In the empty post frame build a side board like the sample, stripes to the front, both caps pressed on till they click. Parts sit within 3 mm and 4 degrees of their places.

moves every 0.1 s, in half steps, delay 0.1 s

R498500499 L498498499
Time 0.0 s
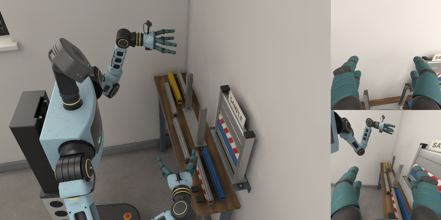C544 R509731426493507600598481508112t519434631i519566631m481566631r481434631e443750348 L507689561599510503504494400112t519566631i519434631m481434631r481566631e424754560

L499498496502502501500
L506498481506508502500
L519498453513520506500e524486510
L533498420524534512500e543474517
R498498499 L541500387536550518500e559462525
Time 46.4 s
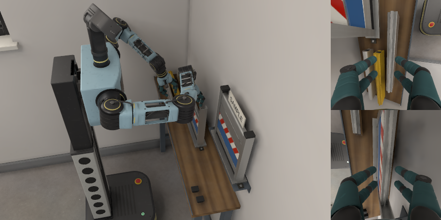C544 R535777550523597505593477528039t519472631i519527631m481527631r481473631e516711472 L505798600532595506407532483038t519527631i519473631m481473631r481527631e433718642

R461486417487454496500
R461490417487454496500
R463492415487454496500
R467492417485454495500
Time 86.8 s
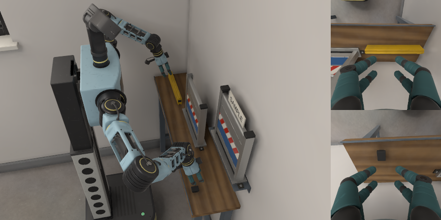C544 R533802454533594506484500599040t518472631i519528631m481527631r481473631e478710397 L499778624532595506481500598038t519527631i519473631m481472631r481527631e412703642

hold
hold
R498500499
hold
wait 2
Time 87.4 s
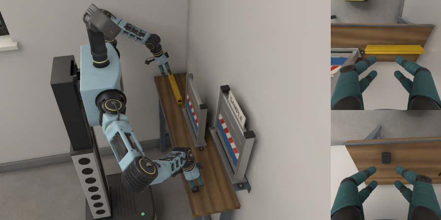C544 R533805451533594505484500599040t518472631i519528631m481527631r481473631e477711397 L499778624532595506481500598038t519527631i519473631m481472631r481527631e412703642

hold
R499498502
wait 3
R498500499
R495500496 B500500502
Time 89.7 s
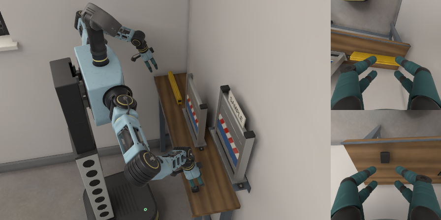C544 R533805452533594506484500599040t518472631i519528631m481527631r481473631e480707399 L477778637530595512463500593038t519527631i519473631m481472631r481527631e388703638

R490500484500504500500e483498495 B500500507
R493500489
hold
hold
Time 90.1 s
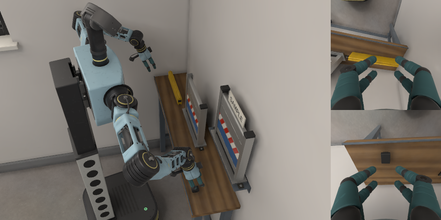C544 R533805452533594506484500599040t518472631i519528631m481527631r481473631e479707400 L475778638530595513461500592038t519527631i519473631m481472631r481527631e386703637

R498500499
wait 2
R504520501
R510542503
R511556504
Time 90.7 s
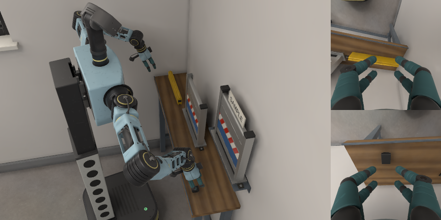C544 R534807452533594505485500599040t518472631i519528631m481527631r481473631e481707401 L475778638530595513461500592038t519527631i519473631m481472631r481527631e386703637

R510558503
R506552502
R499544502
R497528501
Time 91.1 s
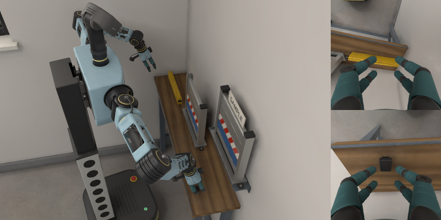C544 R535817452533594505484500599040t518472631i519528631m481527631r481473631e489710404 L475778638530595513461500592038t519527631i519473631m481472631r481527631e386703637

hold
hold
Rt500505500i500494500m500494500r500505500
Rt500512500i500488500m500488500r500511500
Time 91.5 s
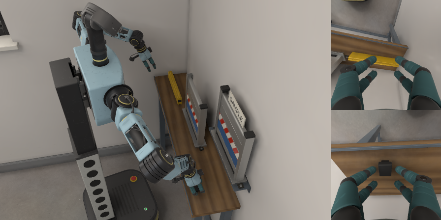C544 R535819452533594506484500599040t518472631i519528631m481527631r481473631e491710405 L475778638530595513461500592038t519527631i519473631m481472631r481527631e386703637

Ri500488500r500511500
Rt500506498i500489497m500490497r500511497
Rt500514494i500475489m500478490r500523490
Rt500523488i500463478m500468480r500532481
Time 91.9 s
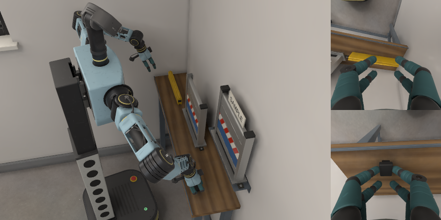C544 R535819452533594505484500599022t518481630i519519631m481511628r481489628e491710405 L475778638530595513461500592038t519527631i519473631m481472631r481527631e386703637

Ri500465480m500474484r500526484
Rt500524489i500464479m500479487r500520487
Rt500523490i500464480m500480488r500520488
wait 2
R500476500
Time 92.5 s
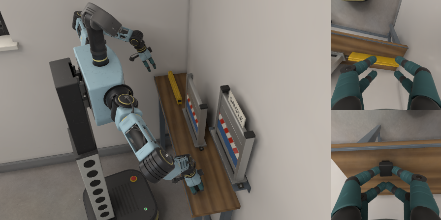C544 R535819452533594505484500599020t518482630i519518631m481505626r481495626e491710405 L475778638530595513461500592038t519527631i519473631m481472631r481527631e386703637

R500448500t500522491i500465481m500481489r500519489
R498414506
R495396515i500466481r500518489e443474474
R490396545t500521491i500467482m500482489
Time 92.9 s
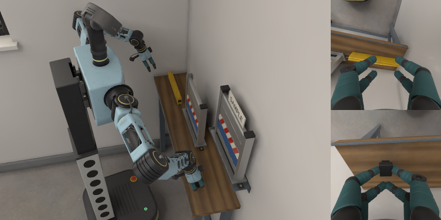C544 R535809453533594505485500599021t518482630i519518631m481505626r481495626e486708402 L475778638530595513461500592038t519527631i519473631m481472631r481527631e386703637

R486408577i500467483m500483490r500517490
R484422604500498500500t500520492i500468484r500516491
R483432616m500484491
R482436620500498500500t500519492i500469484r500515491
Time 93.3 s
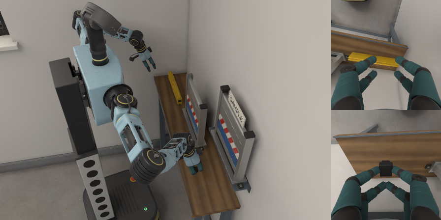C544 R534794466533594505484500599021t518482630i519519631m481505626r481495626e484706401 L475778638530595513461500592038t519527631i519473631m481472631r481527631e386703637

R482436620500498500500m500485491
R480436619t500519493
R482436620
R480438619500498500500
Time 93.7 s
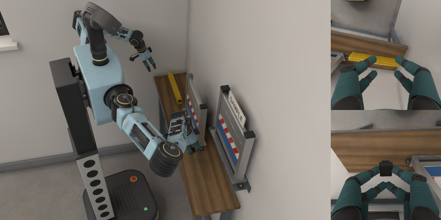C544 R531784486533594506483500599021t518482630i519519631m481505626r481495626e499708409 L475778638530595513461500592038t519527631i519473631m481472631r481527631e386703637

R481438622i500470485m500485492r500514492
R481438622500496500500
R482438620t500518493i500471486m500487493r500513493
R482438620t500517493i500472486
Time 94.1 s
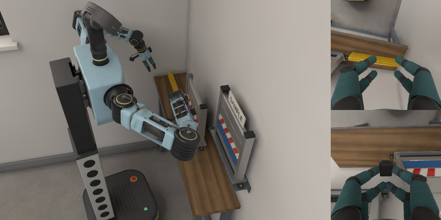C544 R528773506533594505482501598021t518482630i519519631m481505627r481495626e515708426 L475778638530595513461500592038t519527631i519473631m481472631r481527631e386703637

R484438621r500512493
R485440621503498499500t500517494i500472487
R487442622
R491442623e521476628
